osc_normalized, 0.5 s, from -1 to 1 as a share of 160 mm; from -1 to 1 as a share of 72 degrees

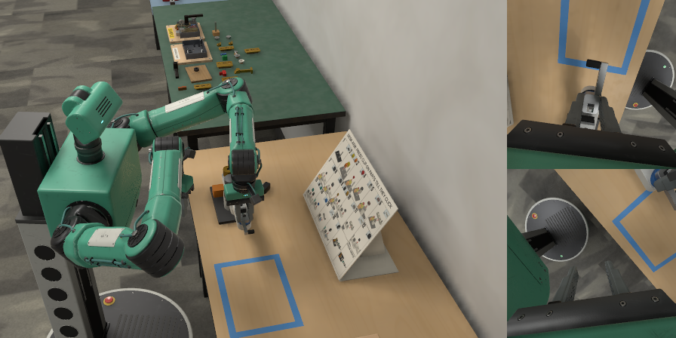R 307 -98 244, 0 1 -100, 96 -30 0, 46. L 499 -31 166, 0 3 -100, -97 -26 0, 25. Base. Camera 607 -1343 1325, -5 80 -60, 100 5 -1

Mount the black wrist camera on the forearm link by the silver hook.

[0.000, 0.000, 0.000, 0.000, 0.000, 0.000, 0.17, -0.001, 0.000, 0.005, 0.000, 0.000, 0.000, 0.34, 0.000, 0.000, 0.000]
